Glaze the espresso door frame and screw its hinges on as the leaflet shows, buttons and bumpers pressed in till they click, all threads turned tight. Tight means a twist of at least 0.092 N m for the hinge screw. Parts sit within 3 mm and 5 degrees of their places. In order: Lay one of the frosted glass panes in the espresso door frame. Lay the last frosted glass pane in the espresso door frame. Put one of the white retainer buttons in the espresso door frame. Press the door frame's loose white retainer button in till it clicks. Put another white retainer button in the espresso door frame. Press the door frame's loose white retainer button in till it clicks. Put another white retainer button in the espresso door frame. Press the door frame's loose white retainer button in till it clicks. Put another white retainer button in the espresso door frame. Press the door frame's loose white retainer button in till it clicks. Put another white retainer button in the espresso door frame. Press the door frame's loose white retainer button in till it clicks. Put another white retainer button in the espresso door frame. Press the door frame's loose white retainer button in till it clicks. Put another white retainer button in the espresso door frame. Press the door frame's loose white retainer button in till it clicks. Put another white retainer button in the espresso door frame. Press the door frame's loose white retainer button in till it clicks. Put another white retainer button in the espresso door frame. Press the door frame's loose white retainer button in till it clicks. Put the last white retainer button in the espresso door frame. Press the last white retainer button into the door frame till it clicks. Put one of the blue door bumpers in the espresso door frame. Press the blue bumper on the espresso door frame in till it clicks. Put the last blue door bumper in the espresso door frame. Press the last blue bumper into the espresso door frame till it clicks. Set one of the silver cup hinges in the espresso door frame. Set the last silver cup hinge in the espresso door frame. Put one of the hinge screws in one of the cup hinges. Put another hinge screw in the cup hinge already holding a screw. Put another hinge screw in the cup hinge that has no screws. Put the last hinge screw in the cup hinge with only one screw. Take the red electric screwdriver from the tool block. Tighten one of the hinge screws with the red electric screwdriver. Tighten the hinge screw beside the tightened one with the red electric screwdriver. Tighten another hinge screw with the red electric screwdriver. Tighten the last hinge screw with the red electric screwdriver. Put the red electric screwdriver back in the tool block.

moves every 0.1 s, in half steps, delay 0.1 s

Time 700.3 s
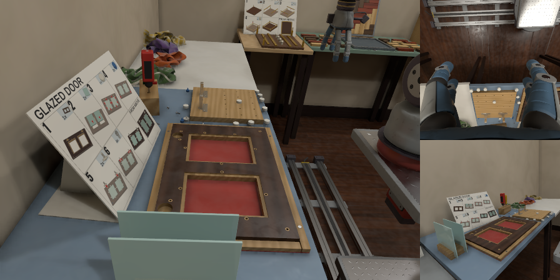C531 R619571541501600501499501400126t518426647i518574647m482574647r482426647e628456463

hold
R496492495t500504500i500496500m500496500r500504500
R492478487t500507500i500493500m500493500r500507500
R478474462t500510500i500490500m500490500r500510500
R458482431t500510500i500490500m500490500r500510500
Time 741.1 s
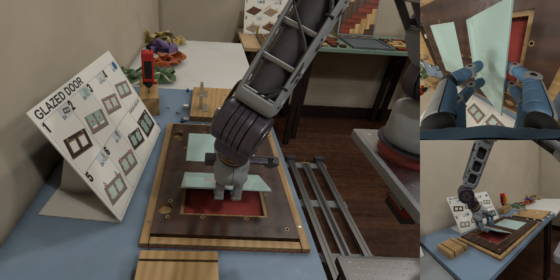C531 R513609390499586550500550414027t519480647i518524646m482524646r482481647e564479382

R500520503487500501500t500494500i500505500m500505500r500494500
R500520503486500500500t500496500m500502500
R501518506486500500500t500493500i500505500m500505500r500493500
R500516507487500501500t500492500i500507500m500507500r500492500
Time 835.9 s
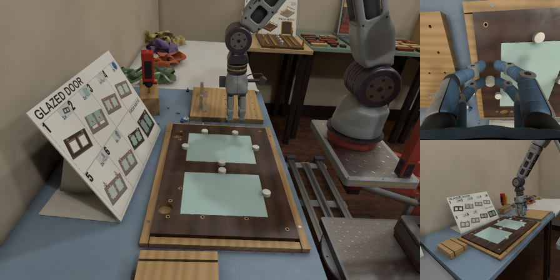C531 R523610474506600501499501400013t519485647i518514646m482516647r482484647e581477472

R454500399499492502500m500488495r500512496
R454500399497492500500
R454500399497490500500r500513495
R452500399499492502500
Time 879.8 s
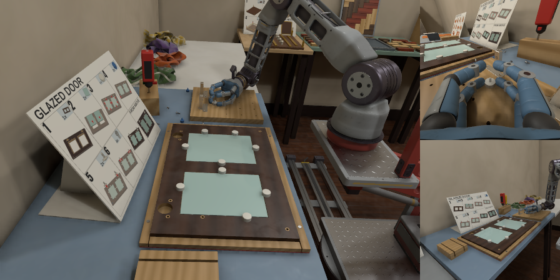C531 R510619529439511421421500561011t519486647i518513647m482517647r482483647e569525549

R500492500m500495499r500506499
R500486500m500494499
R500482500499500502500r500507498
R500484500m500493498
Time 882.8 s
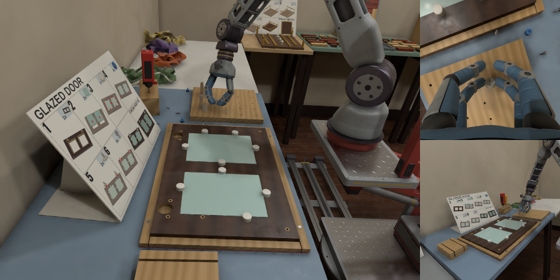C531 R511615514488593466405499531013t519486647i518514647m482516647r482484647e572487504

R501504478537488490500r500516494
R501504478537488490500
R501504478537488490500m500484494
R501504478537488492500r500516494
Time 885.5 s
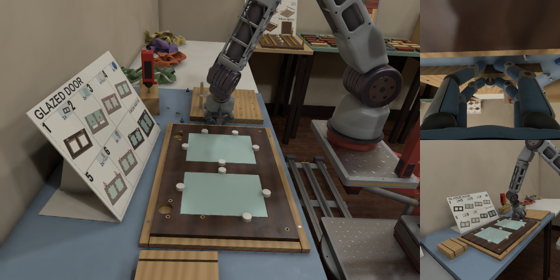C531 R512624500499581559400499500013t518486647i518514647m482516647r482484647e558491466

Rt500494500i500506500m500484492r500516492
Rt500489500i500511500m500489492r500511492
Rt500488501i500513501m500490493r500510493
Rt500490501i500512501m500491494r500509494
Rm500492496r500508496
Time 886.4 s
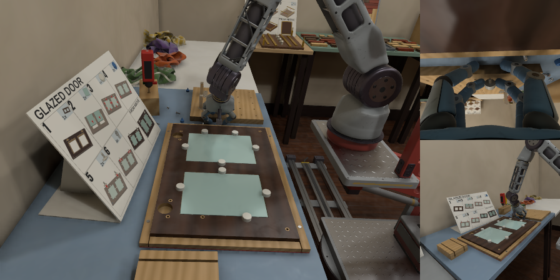C531 R511624500499581559400499500037t519473646i518526646m482517644r482483644e558491466

Rm500497500r500503500
Ri500495499m500497500
Rt500499501i500503502m500506502r500494502
Rm500508502r500493502
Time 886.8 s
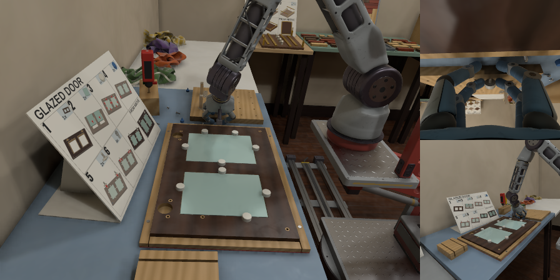C531 R512624500499581559400499500024t518478645i518518644m482517645r482482645e557491466

Rt500498502i500504502m500508502r500492502
Ri500504502m500503501r500497501
hold
R499496502i500504501m500499500r500501500
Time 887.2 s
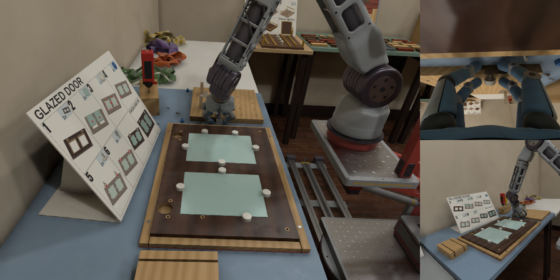C531 R512624500499581559400499500027t518478647i518521646m482525647r482475647e558491466

R500484503497500500500t501498501i500504501
R501474506488500499500
R501472508477502498500t500500499i500501500
R501476513467502498500i500499499
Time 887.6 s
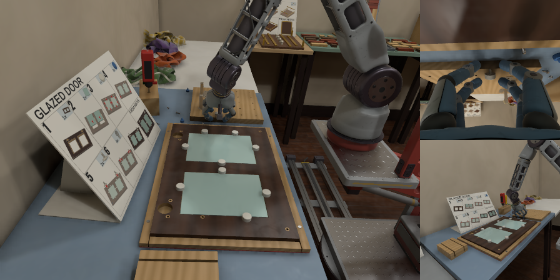C531 R512621500500584554400499500033t519476648i518524647m482524647r482476647e561489468

R498478516463500500500
R499480519463500500500i500499500
R499484519463500500500
R499486522463500500500
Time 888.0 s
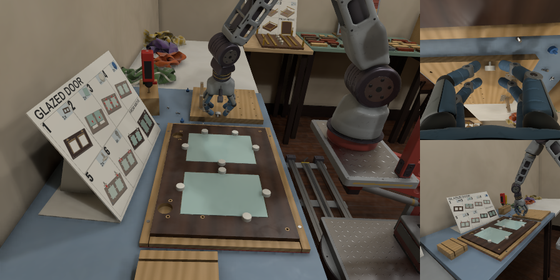C531 R512617503500595532400499501031t518476646i518523646m482524647r482476647e569483476

R499486522463500500500
R499488522464500499500
R499490519466500500500
R498494516470500501500
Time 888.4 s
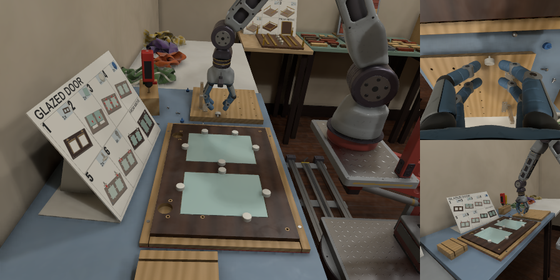C531 R512614507500600507400499501031t518476646i518523647m482524647r482476647e573482485

R499498512480500500500
R500502507488500499500
hold
hold
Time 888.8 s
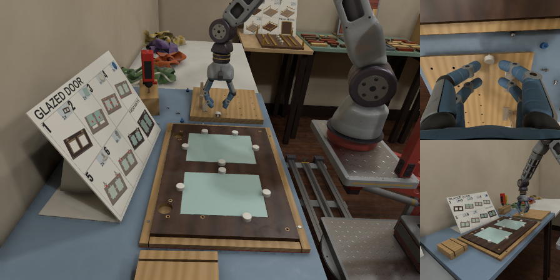C531 R512614509499600494400499501031t518476646i518523647m482524647r482476647e573483490

hold
R501518498499498502500
R500534497499496502500
R501538498
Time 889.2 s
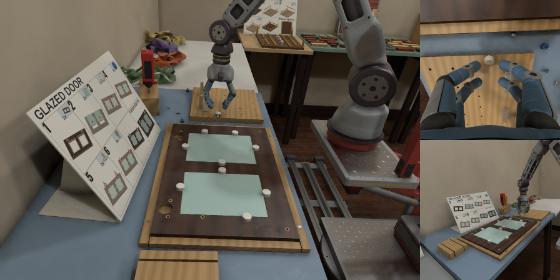C531 R512616509499600493400499501031t518476646i518523647m482524647r482476647e572483491

R500530500
R500518500
hold
hold
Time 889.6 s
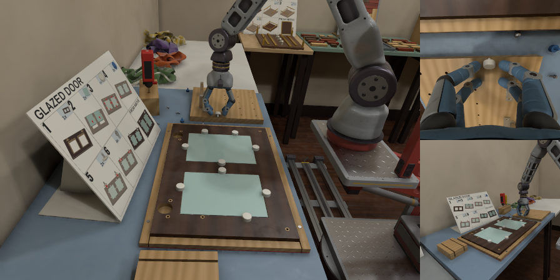C531 R511621509499600493400499500031t518476646i518523647m482524647r482476647e568486492

Rt500501500i500498500m500497500r500502500
Rt500504500i500494500m500494500r500506500
hold
Rt500504501i500494500m500494500r500506500
Rt500504501i500495500m500495500r500506500
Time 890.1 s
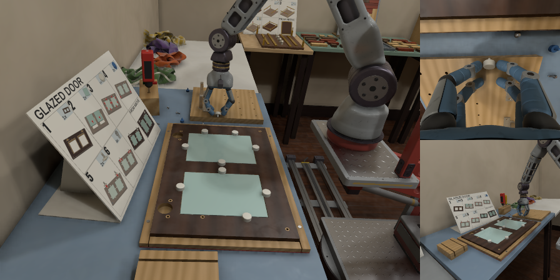C531 R511621508499600493400499500023t518480646i518519647m482519647r482481647e568486492

Rt500505500r500504500
Rt500503498i500495498m500495498r500505498
Rt500506497i500490496m500491497r500508497
Rt500507497i500487495m500489496r500510496
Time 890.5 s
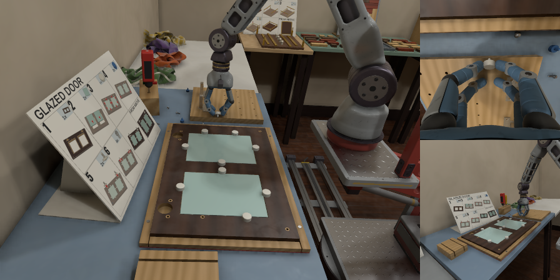C531 R511621508499600493400499500018t518482647i518516647m482514646r482486646e568486492

Rt500509497i500487495m500490496r500509496
hold
Rt500510497i500486495m500495498r500505498
hold
R501498498
R499486494
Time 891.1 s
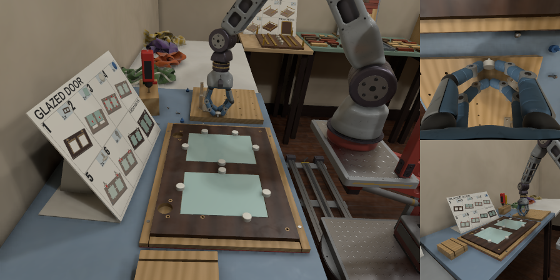C531 R511621508499600493400499500016t518483647i518515646m482506643r482493643e568486492

R499472484503498500500t500509497i500487495m500497499r500503499
R496470450508496499500t500508497i500488496m500498499r500502499
R493476414514494500500t500507497i500489496m500499499
R492484391517492500500t500507498i500490497m500499500r500501500
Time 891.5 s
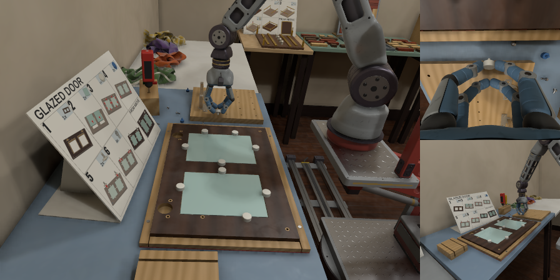C531 R511616502499600497400499498016t518483647i518515647m482506644r482493643e571483488

R491486388517492500500t500506498
R490488387517492500500t500507498i500489496
R490488387516492502500i500490496
R491490385516492502500t500506498i500491497m500500499r500501500
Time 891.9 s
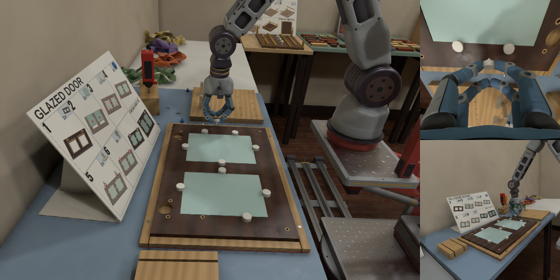C531 R509613479499600510400499492016t518483647i518515647m482507644r482492644e572481474

R493492387516494502500i500492497m500501500r500499500
R491492385518494503500t500505498i500493497m500502500
R490492387518492503500i500493498r500498501
R490494387516492502500i500492497r500499500
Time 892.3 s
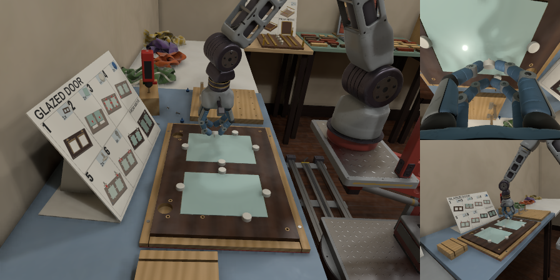C531 R507611455497598522401499487017t518483647i518515647m482508644r482492644e572482460

R490494387515492503500t500507497i500490496m500497499r500502499
R491496385515492503500t500508497i500488495m500496498r500504498
R491496385517492504500t500509497i500487495m500495498r500505498
R491496385518492503500i500486495m500495498r500505498
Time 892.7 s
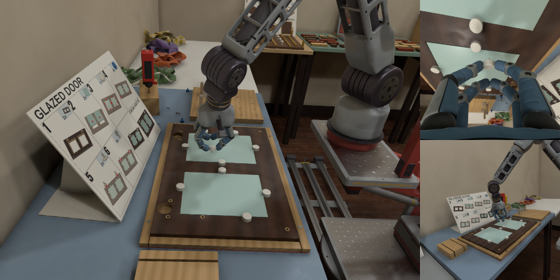C531 R504610432493594533402499482016t518483646i518515646m482507643r482493643e570486445

R491496385517492504500t500510496r500505498
R490498387517492504500
R491500385517492504500t500509497i500487495r500504499
R491502385517492504500
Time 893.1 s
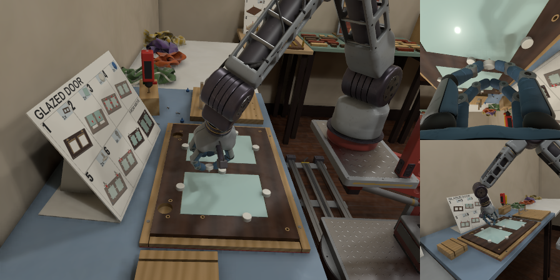C531 R502609409489589544403499476016t518483646i518515647m482506643r482493643e568494429

R493502387517492504500
R491506393514492505500t500508497i500488495m500497499r500503499
R493510404514492505500m500498500r500502499
R495518435t500507498i500489496m500499500r500501499
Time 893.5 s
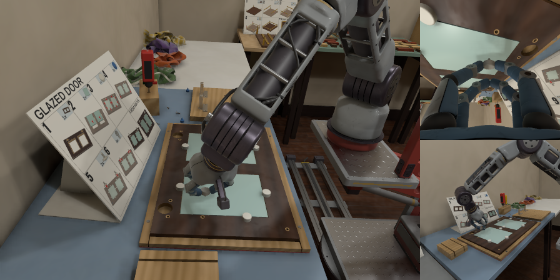C531 R500610386484584552404499471016t518483647i518515647m482506644r482493644e566506413

R499522467504498501500i500490497
R499514492502500501500t500506498
Ri500491497m500500499r500501500
Ri500491497m500501500r500499500
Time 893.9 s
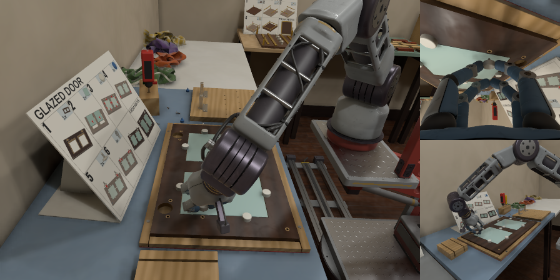C531 R500613380482581555405500470016t518483647i518515647m482507644r482493644e565514406

Rt500505498i500492497
Rr500499500
Rt500506498i500491497m500499500r500501500
Rt500508497i500489496m500497499r500503499
R497498500i500488495m500496499r500504499
Rm500497499r500503499
hold
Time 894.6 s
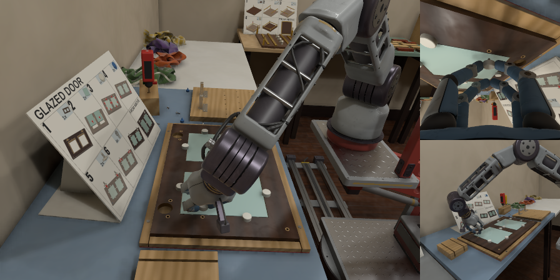C531 R499613380482581555405499470016t518483647i518515647m482506644r482493644e565514406

Ri500490496m500498499r500502499
hold
R502506501t500507498m500499500r500501500
R503514500
R501520498
R500518500i500491497
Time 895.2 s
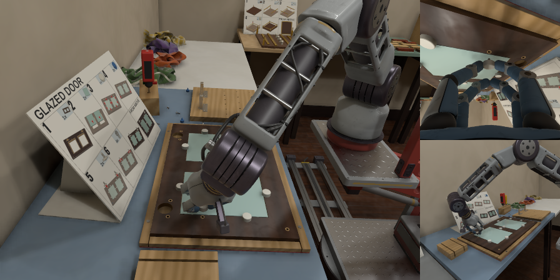C531 R499614380482581555405499470016t518482647i518515646m482507644r482493644e565515406

R500514500t500506498i500492497m500500499r500500499
R500510500m500501500r500499500
R500510500t500505498i500493497
R500508500t500506498i500492497
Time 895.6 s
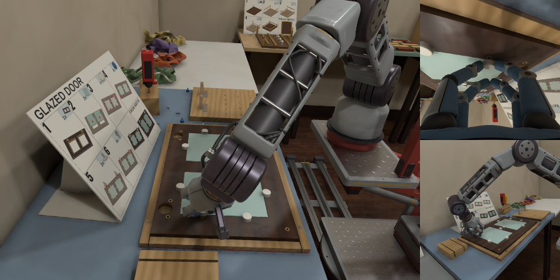C531 R499617380482581555405499470017t518482647i518515647m482507644r482492644e564516405

R500506500t500507497i500490496m500498499r500502499
R500504497t500508497i500489496m500497499r500503499
R500504497
Rt500508497i500487495m500496498r500504498
